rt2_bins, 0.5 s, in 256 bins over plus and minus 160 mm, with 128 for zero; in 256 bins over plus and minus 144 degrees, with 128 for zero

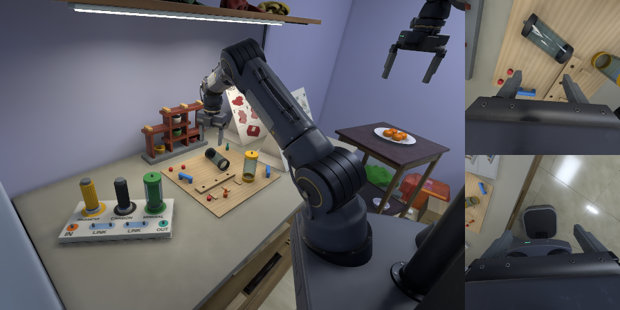R 441 -64 486, 0 0 -100, 0 -100 0, 110. L 500 542 149, -1 0 -100, -25 -97 1, 72. Base. Camera -374 374 603, 86 7 -50, 13 -99 8

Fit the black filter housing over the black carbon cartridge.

0 128 128 128 128 128 128 0 146 128 111 128 128 92 88 128 128 128
